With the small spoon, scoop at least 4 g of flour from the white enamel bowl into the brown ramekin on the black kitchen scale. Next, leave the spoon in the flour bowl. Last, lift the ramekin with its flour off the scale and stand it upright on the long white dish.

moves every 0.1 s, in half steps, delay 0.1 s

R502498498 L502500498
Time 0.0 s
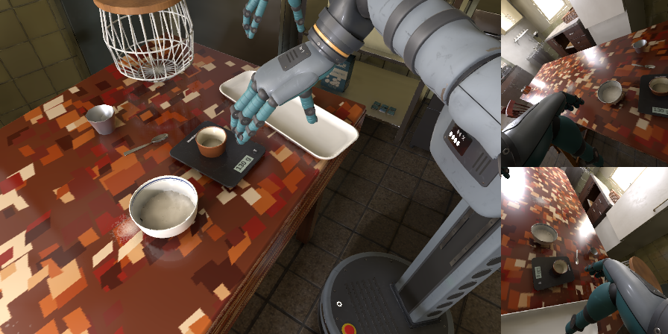C549 R515593434500600500402500481096t515488623i521606624m504606625r487607622l472604602e580590462 L511589351500600500598500519096t515512623i521394624m504394625r487393622l472396602e562548293

Rt507504501i500503499m500501500
Rt537527501i501509496m500509499r500504499
Rt558557487i503525486m500522495r499513495l497504497
Rt549581467i505530479m500538483r497528485l494509493
Rt509587453i504527478m500535479r496531480l490516486
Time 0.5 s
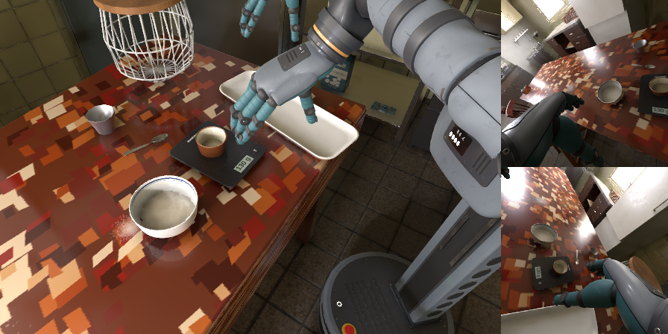C549 R515592434500600500402500481081t565526619i523622616m504623622r487616619l470605602e580590462 L511589351500600500598500519096t515512623i521394624m504394625r487393622l472396602e561548293

Rt486560464i503516485r496521484l491516485
Rt480530482i501505495l494508492
Rt488509496i501503497m501500500
Rt493498506i501491508m501474517r501488510l499499501
Rt491489513i503485512m501417516r504440521l503474514
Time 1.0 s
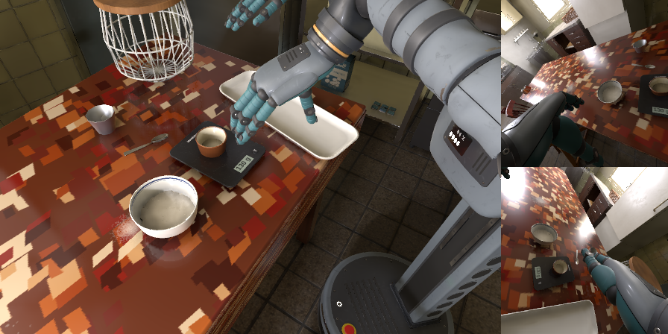C549 R515592434500600500402500481030t560601576i527641601m504650605r482642600l461618591e580590462 L511589351500600500598500519096t515512623i521394624m504394625r487393622l472396602e561548293

Rt484483516i503478516m501395475r507402493l512433505
Rt479481514i502483511m501424445r506415450l517423471
Rt483491504m501472448r505458440l511451450
Rt490494502i499490504l507486463
Rt497498499i499493503m500500492
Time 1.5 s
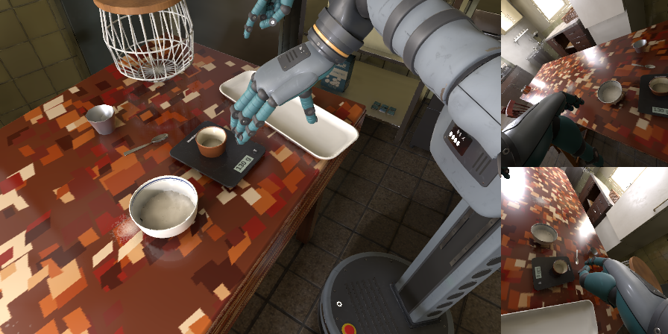C549 R515592434500600500402500481000t535581595i530616619m506540569r490537565l478536563e580590462 L511589351500600500598500519096t515512623i521394624m504394625r487393622l472396602e561548293

Rt499497501r500501497l500501495
R504506499t500498500l500501497 L503504497
R504520499e500520500 L505518497e498520502
R502534498l500500499e500534500 L502534498e497536503
R503544497e498544500 L502544498e497544503
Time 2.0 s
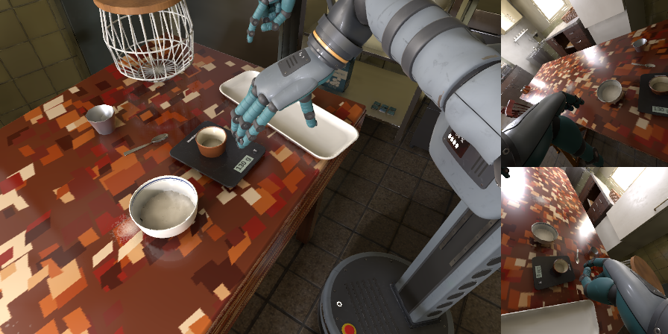C549 R515596434500600500402500481000t533578595i529610621m506540564r490538559l478537555e580592462 L511592351500600500598500519096t515512623i521394624m504394625r487393622l472396602e561549293

R502544498e498544500 L502544498e497544503
R502536498e502536500 L502538498e499542504
R502520498e503518503 L502522498e501532504
hold
hold
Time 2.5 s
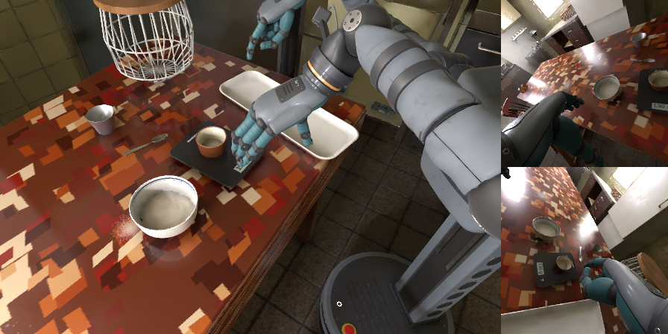C549 R515605434500600500402500481000t533578595i529610621m506540564r490538559l478537555e580602462 L511601351500600500598500519096t515512623i521394624m504394625r487393622l472396602e561560293

hold
hold
hold
R491520494496502509500 L507504487500502500500
R477542491491504521500 L510506475500506500500
R461558489490508526500 L510508463500508500500
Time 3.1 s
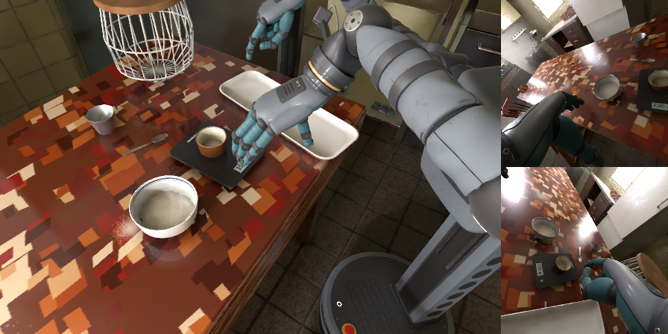C549 R514607434497600499402497481000t533578594i529610621m506540564r490538559l478537555e579606462 L511601350500600500598500519096t515512623i521394624m504394625r487393622l472396602e562561292

R448566486488512528500 L512510457500510500500
R440570483488518524500 L513512450500510500500
R435568481492522519500 L515514444500512500500
R428562482493524511500 L515516442500514500500
R427556480495528505500 L515516442500512500500
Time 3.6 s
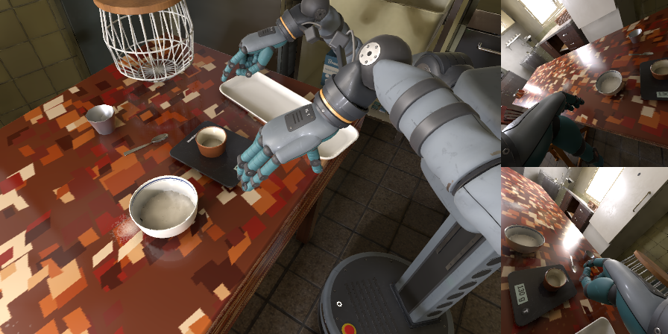C549 R498625429475596491403474496000t533578595i529610621m506540564r490538559l478537555e579629455 L514605338500600500600500509096t515512623i521394624m504394625r487393622l472396602e565564278

R428544482497530495500e446490484 L515514444500512500500
R434532485499532485500e424486473 L515514444500512500500
R439522487500532482500 L515516442500514500500
R445516488500532480500 L515516442500514500500
R447512488501532478500 L515514444500512500500
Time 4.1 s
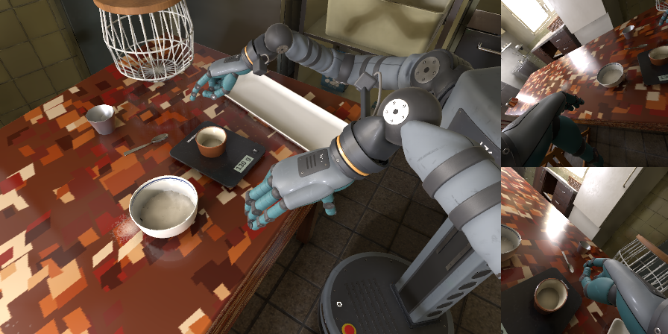C549 R479637425480598495404482523000t533578595i529610621m506540564r490538559l478537555e564628448 L518609323500600500600500497096t515512623i521394624m504394625r487393622l472396602e573571262

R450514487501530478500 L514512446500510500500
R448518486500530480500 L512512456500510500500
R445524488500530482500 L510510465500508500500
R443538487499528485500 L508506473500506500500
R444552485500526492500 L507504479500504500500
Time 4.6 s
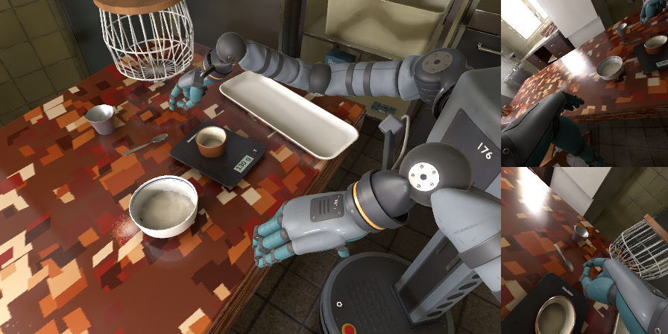C549 R464642421500600497414502550000t533578595i529610621m506540564r490538559l478537555e543623430 L520613310499600500599501487096t515512623i521394624m504394625r487393622l472396602e582578251

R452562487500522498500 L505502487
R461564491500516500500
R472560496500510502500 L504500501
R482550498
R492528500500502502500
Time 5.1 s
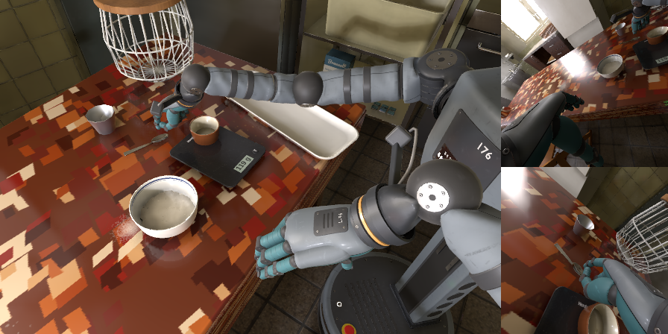C549 R451658418505600497424506565000t533578595i529610621m506540564r490538559l478537555e535618413 L521613307500600500599500485096t515512623i521394624m504394625r487393622l472396602e585580249

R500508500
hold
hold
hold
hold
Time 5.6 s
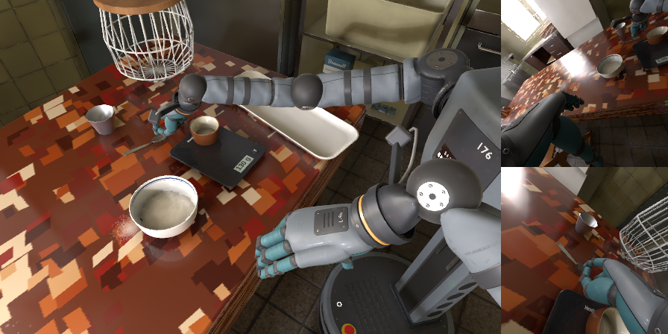C549 R450662418504600496424505565000t533578595i529610621m506540564r490538559l478537555e534618411 L521613307500600500599500485096t515512623i521394624m504394625r487393622l472396602e585580249

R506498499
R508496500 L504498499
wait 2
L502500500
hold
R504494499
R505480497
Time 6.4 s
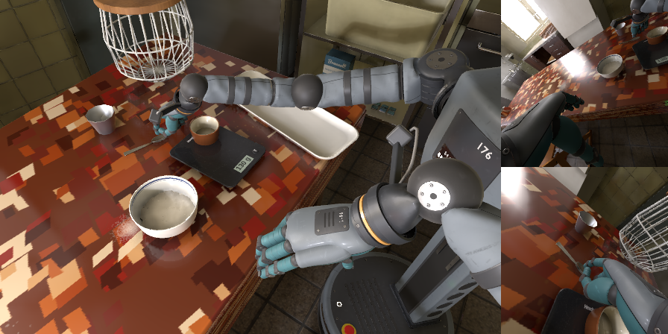C549 R450662418504600496424505565000t533578595i529610621m506540564r490538559l478537555e535619412 L521613307500600500599500485096t515512623i521394624m504394625r487393622l472396602e585580249

R505466495
R505462495
R507472497
R504484499
hold
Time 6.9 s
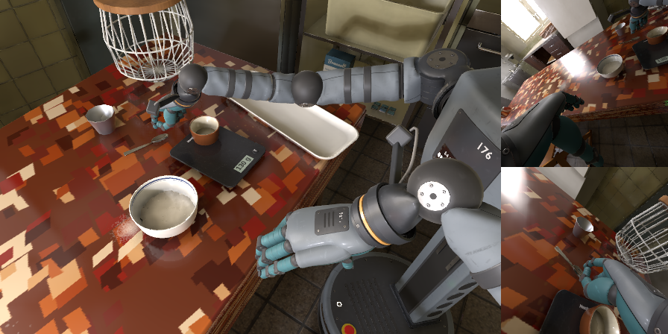C549 R451655417504600496424505565000t533578595i529610621m506540564r490538559l478537555e534617412 L521613307500600500599500485096t515512623i521394624m504394625r487393622l472396602e585580249

hold
R504500499m500498504r500498504l501499504
Rt508486512m500500508r500500507l501500506
Rt510475520r500500507l501500506
Rt511477516m500501508r498501508l498500507
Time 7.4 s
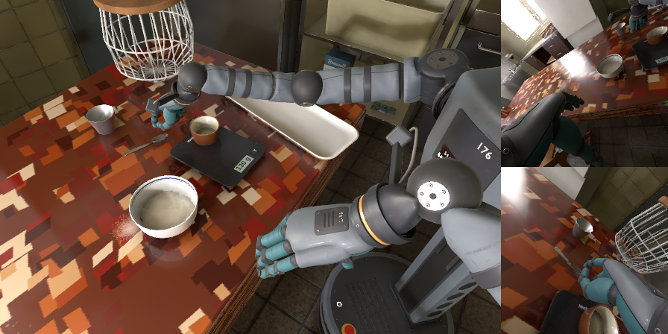C549 R450654417504600496424505565000t537571601i529610621m506539570r490537564l479537559e534616412 L521613307500600500599500485096t515512623i521394624m504394625r487393622l472396602e585580249

Rt512474512m500502508r498501508l498500507
Rt512468509m500502508r498502508l498501507
Rt512467506m500503508r499502508l498502507
Rt512466501m499504508r500503508l499502507
Rt512465495m499504508r501504508l499503507
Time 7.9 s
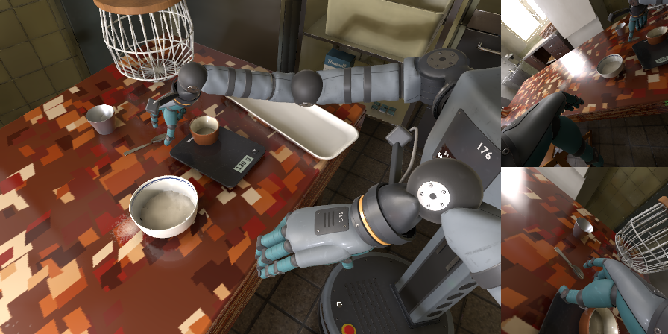C549 R450654417504600496424505565036t556525620i529610621m506542583r488539577l476538570e534616412 L521613307500600500599500485096t515512623i521394624m504394625r487393622l472396602e585580249

Rt511466489m500505508r501504508l500504507
Rt511467483m500505508r500505508l500504506
Rt509473482m500506508r500505508l500505506
Rt504483489m500507508r500506507l500505506
Rt505493492m500507507r499507507l499505506
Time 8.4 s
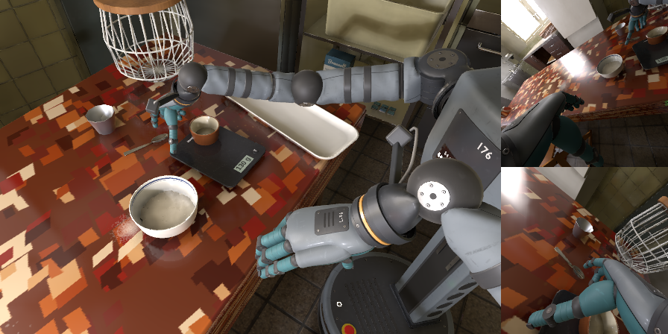C549 R450654417504600496424505565090t573475602i529610621m505551596r489547590l475543580e534616412 L521613307500600500599500485096t515512623i521394624m504394625r487393622l472396602e585580249

Rt509500492m500508507r499507507l500506506
Rt511501491m500508507r500508507l497505505
Rt510502492m500509506r500508506l495506505
Rt508502494m500510506r500509506l496507505
Rt508502493m500510505r500509505l496507505
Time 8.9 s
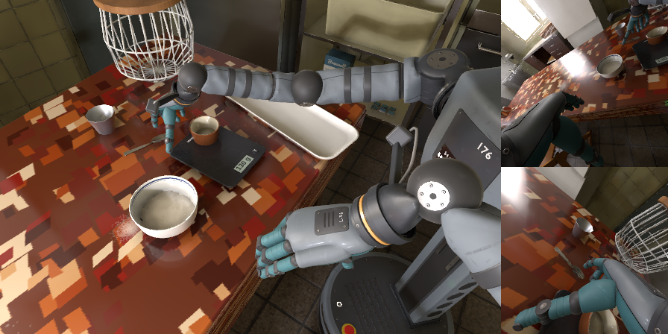C549 R450654417504600496424505565096t586474590i529610621m505564607r488559601l472552589e534616412 L521613307500600500599500485096t515512623i521394624m504394625r487393622l472396602e585580249

Rt508503492m500511505r499510505l496508504
R504500499502500500500t510503490m500511504r499510504l496508504
R504504501502500498500t509504490m500511503r499511504l496509503
R504506501t507503491m500512503r500511503l497509502
R504504501t506501489m500512502r500511502l497510502
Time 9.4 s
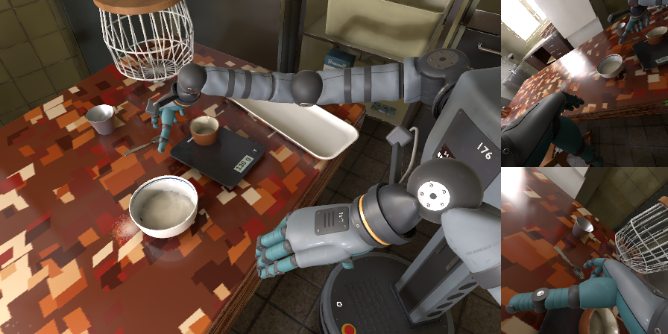C549 R450655417505600497425505565096t601481578i529610621m505581614r487575609l465565596e534616412 L521613307500600500599500485096t515512623i521394624m504394625r487393622l472396602e585580249

R504504499502500500500t505502493m500512501r499512502l498510501
R504504501502500498500t504502495m500513501r499512501l498511501
R504504499502500498500t504502495m500513500r499512500l499511500
R504504499t506504490m500513499r499512499l499511499
R504506501502500500500t506504488m500513498r499512499l500511498
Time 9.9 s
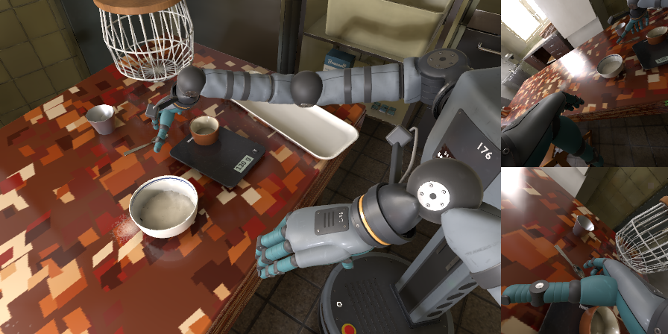C549 R450656417505600499425505565096t609486567i529610621m505602616r486594611l462582598e534616411 L521613307500600500599500485096t515512623i521394624m504394625r487393622l472396602e585580249

R503504503t506504487m500512498r499512498l501511498
R504504501502500498500t505505488m500509499r499510499l502509498
R506504501t504505490m500507500r500507499l504507499
R504504501t504505489m500505500r500505500l503505499
R506506501t503504492m500505500r500505500l502504500
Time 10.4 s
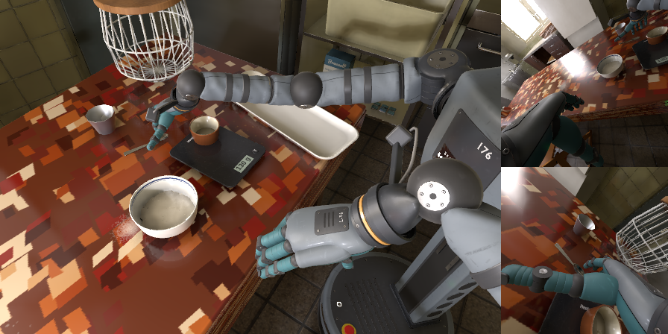C549 R450658418506600501425504565096t618493548i529610621m505618615r485610609l466598595e534616410 L521613307500600500599500485096t515512623i521394624m504394625r487393622l472396602e585580249

R504504499502500498500t502504491m500505500r500504500l500504500
R504504501t502504488m500505500r500504500l499504500
R504502501m500505500r500504500l499504500
R504504501502500500500t501502494m500505500r500504500l499504499
R504504501m500505499r499504500l499504499
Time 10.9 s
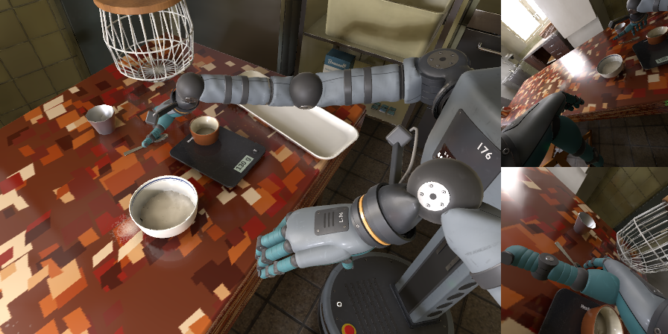C549 R450660418507600502425504566096t622500532i529610621m505626615r485617610l466604595e533616410 L521613307500600500599500485096t515512623i521394624m504394625r487393622l472396602e585580249

R504504499502500498500m500505499r499504500l499504499
R506504499m500505499r500504499l499504499
R504504501m500504499r500505499l499504499
R505504503m500504499r500505499l499504499
R506504501502500498500m500504499r500504499l499504498
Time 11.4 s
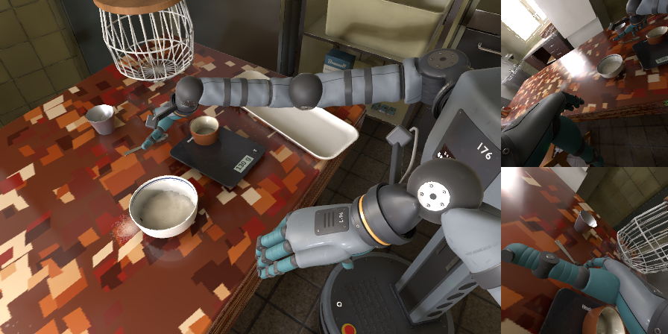C549 R450661419508600503425504566096t622501531i529610621m505634613r484625609l464611593e533616408 L521613307500600500599500485096t515512623i521394624m504394625r487393622l472396602e585580249

R504504501m500504498r500504499l499504498
R504504499m500504498r499504498l499504497
R506504499502500500500m500504498r499504498l499504498
R506504501m500504499r499504498l499503498
R504504501502500498500m500503499l499503498
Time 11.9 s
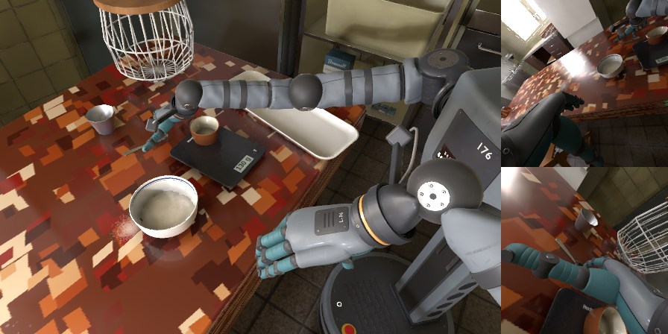C549 R450663419509599505425503566096t622501531i529610621m505641610r483631606l463618589e533616407 L521613307500600500599500485096t515512623i521394624m504394625r487393622l472396602e585580249

R504504499m500504498r500503499l499504496
Rm500504497r500503499
Rm500504497r500503498
Rm500504497r500504497
Rr500504497
Rm500503498
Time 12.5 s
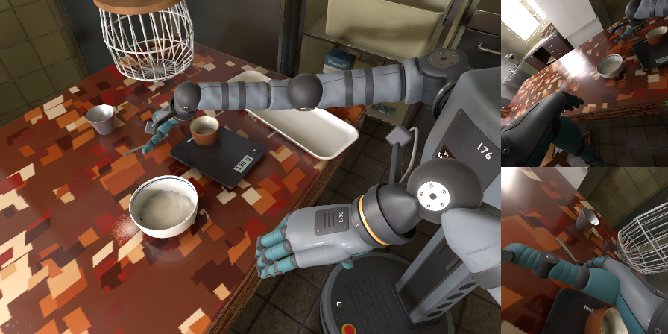C549 R450664419510599506425503566096t622501531i529610621m505648606r483637603l462623585e532615406 L521613307500600500599500485096t515512623i521394624m504394625r487393622l472396602e585580249

Rm500503498r500503498
R508498502m500503498
Rm500502498r500503498
Rr500503498
Rr500502498
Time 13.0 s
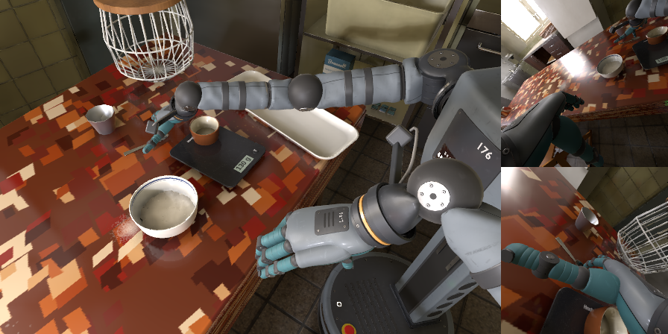C549 R450664419510599506425503566096t622501531i529610621m505653603r483643599l462623585e533615406 L521613307500600500599500485096t515512623i521394624m504394625r487393622l472396602e585580249

hold
hold
R506504499497500503500
R506510499495500505500
R508512502495500505500
R506510501495500505500
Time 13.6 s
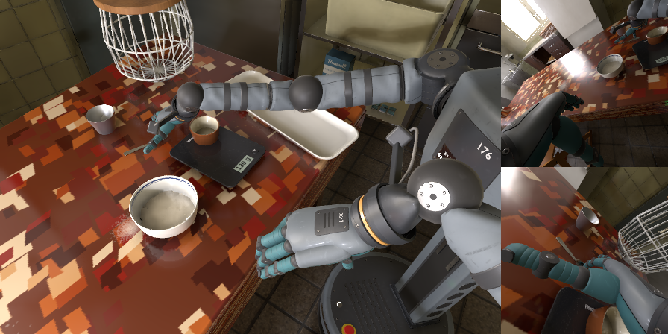C549 R450665419508600504425503566096t622501531i529610621m505653602r483645598l462623585e533617408 L521613307500600500599500485096t515512623i521394624m504394625r487393622l472396602e585580249

R506510501495500505500
R506510499495500505500
R506506501495500503500
hold
hold
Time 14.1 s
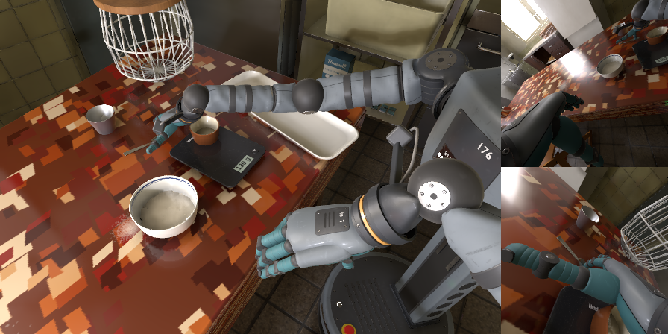C549 R451668419503600499425503566096t622501531i529610621m505653602r483645598l462623585e536622412 L521613307500600500599500485096t515512623i521394624m504394625r487393622l472396602e585580249

R518502512500496498500
R529502527500492498500
R535502536500490500500
R535500536498490500500
R535500536498490498500
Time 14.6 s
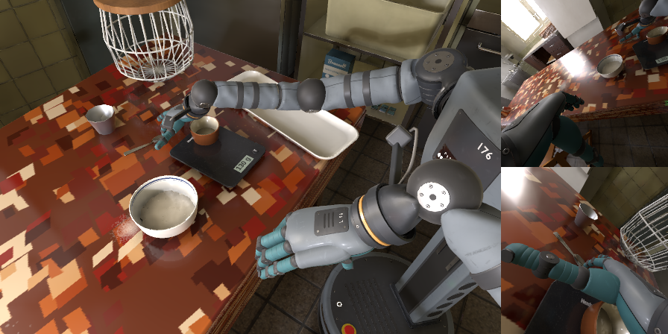C549 R455668424503600500421502562096t622501531i529611621m505653602r483645598l462623585e540627419 L521613307500600500599500485096t515512623i521394624m504394625r487393622l472396602e585580249

R533500536500490498500e527506543
R535498536500490500500
R536498539500488500500
R538498541500488500500
R537498543500488500500
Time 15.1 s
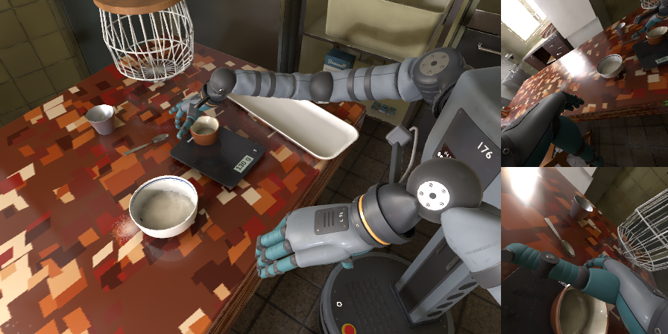C549 R464668434503600500415503553096t622501531i529610621m505653602r483645598l462623585e549630433 L521613307500600500599500485096t515512623i521394624m504394625r487393622l472396602e585579249

R537498545500486500500
R535498545500486498500
R533498544500488498500
R531500546500488500500
R529498545502486500500
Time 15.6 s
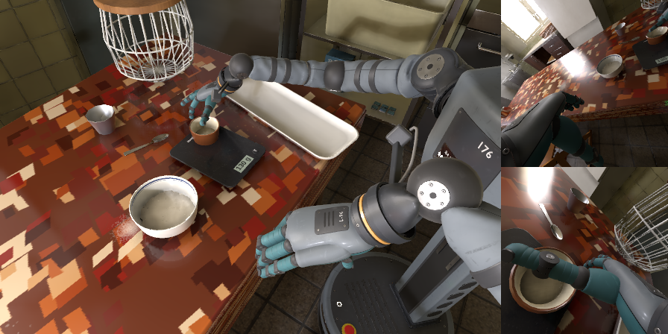C549 R473668447504600501409504542096t622501531i529610621m505653602r483645598l462623585e560629444 L521613307500600500599500485096t515512623i521394624m504394625r487393622l472396602e585579249

R527496545504488499500
R523498542505490497500
R520498539505490497500
R515498536504490499500
R513498532502492500500
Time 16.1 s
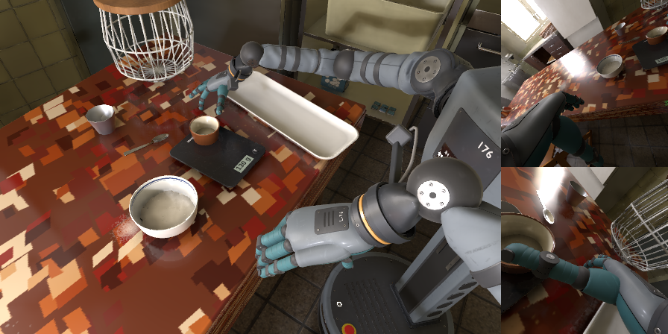C549 R479668459505600504405504531096t622501531i529610621m505653602r483645598l462623585e567625451 L521613307500600500599500485096t515512623i521394624m504394625r487393622l472396602e585580249

R512498527502494500500
R509496523502496500500
R507478514500498500500
R503460503
R497452495
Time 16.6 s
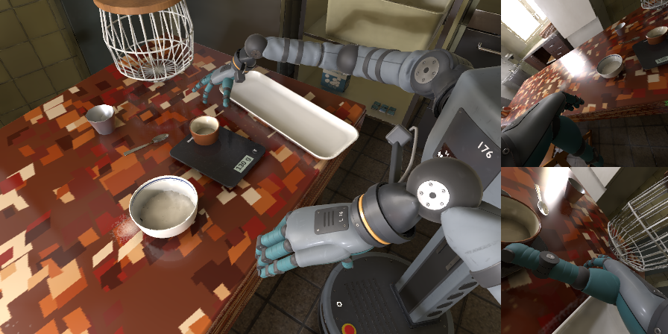C549 R481666467505600506404503526096t622501531i529610621m505653602r483645598l462623585e569623454 L521613307500600500599500485096t515512623i521394624m504394625r487393622l472396602e585580249

R492452492500504500500
R478456487500508502500
R467458484497512503500
R457466480497516503500
R450470477497518503500
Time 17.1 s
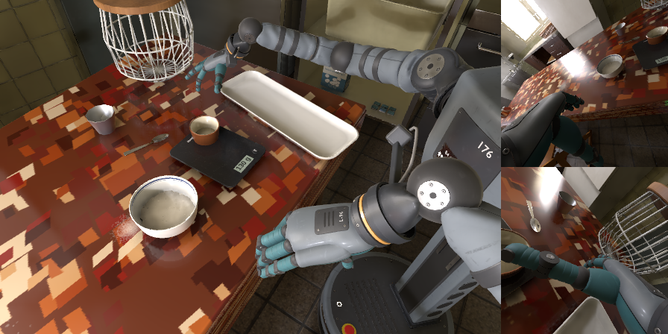C549 R476654464504600504405502532096t622501531i529610621m505653602r483645598l462623585e562620451 L521613307500600500599500485096t515512623i521394624m504394625r487393622l472396602e585580249

R444476473497520505500
R446482474497520505500
R458488478497516505500
R471492485499510504500
R487496493500506502500
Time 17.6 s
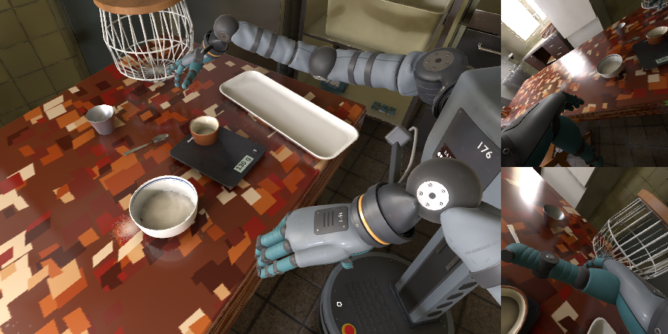C549 R461649458501600500412501548096t622501531i529610621m505653602r483645598l462623585e547617439 L521613307500600500599500485096t515512623i521394624m504394625r487393622l472396602e585579249

hold
hold
hold
hold
R501498496
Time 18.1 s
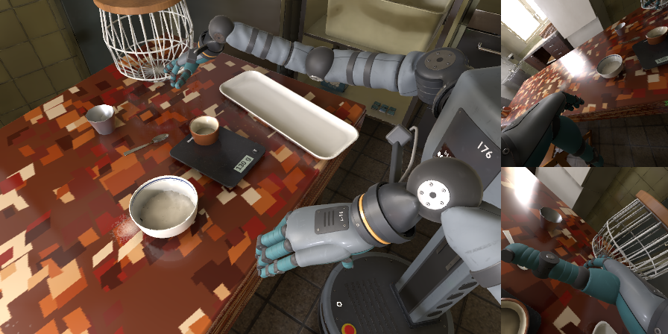C549 R459648457500600500413500550096t622501531i529610621m505653602r483645598l462623585e545616437 L521613307500600500599500485096t515512623i521394624m504394625r487393622l472396602e585579249

hold
hold
R502498498
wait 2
Ri494511495
Ri495514493
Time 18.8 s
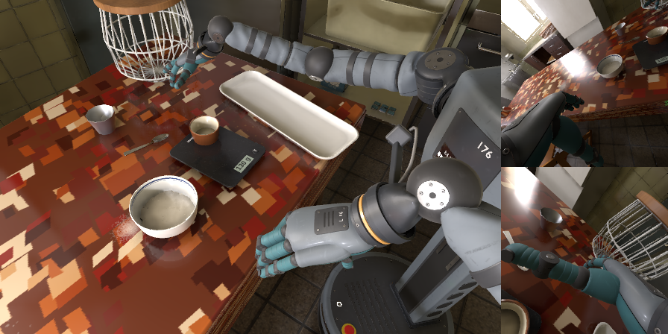C549 R459648457500600500413500550096t622501531i529610621m505653602r483645598l462623585e545616436 L521613307500600500599500485096t515512623i521394624m504394625r487393622l472396602e585579249

Ri496513493
Ri500508495
Ri500505497
Ri500503498
Ri500502499
hold
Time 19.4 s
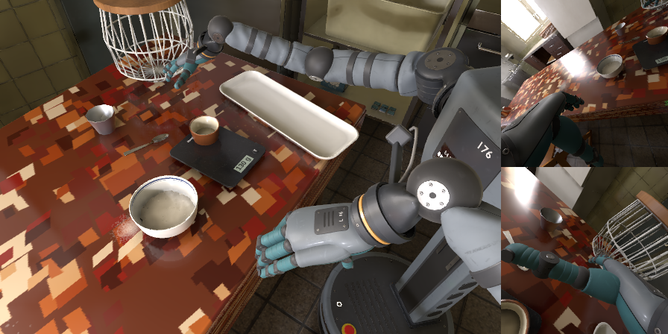C549 R459648457500600500413500550096t622501531i524629611m505653602r483645598l462623585e545616436 L521613307500600500599500485096t515512623i521394624m504394625r487393622l472396602e585579249

hold
R500500480500504500500
R497500458500508498500
R494502437501512496500
R492504426499514496500
R491506422498514498500
